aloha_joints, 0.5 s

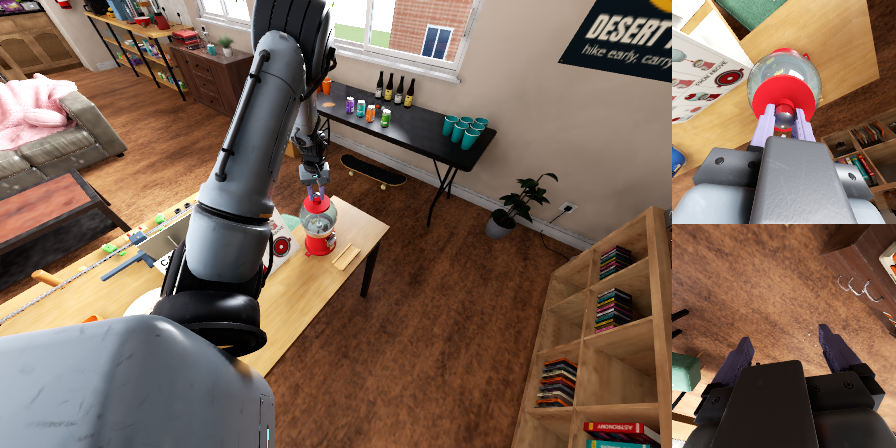R joints 31 -1 -2 69 2 -100 0, 602 -233 128, 0 0 -100, 0 -100 0, 94. L joints -33 143 -64 103 18 30 -151, 212 690 291, 0 0 -100, 100 -2 0, 27. Torso joints 538. Base. Head 80 50. Camera 174 76 867, 11 63 -77, 98 -18 0
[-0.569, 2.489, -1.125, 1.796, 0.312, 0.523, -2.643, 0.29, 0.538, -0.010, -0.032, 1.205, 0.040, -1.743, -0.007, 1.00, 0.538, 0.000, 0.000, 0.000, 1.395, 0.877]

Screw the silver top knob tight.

[-0.619, 2.504, -1.144, 1.791, 0.391, 0.515, -2.914, 0.45, 0.538, -0.011, -0.031, 1.205, 0.040, -1.743, -0.008, 1.00, 0.538, 0.000, 0.000, 0.000, 1.394, 0.877]
